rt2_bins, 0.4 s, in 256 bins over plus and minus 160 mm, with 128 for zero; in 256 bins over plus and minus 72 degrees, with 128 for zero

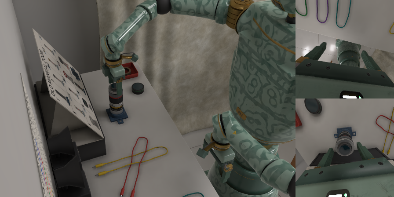R 537 -338 966, 0 0 -100, -7 100 0, 73. L 343 136 918, 0 0 -100, 0 -100 0, 110. Base. Camera 849 671 1874, -31 -67 -68, -92 40 2

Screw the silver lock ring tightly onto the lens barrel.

0 128 128 128 128 128 212 85 128 128 128 128 128 128 0 128 128 128
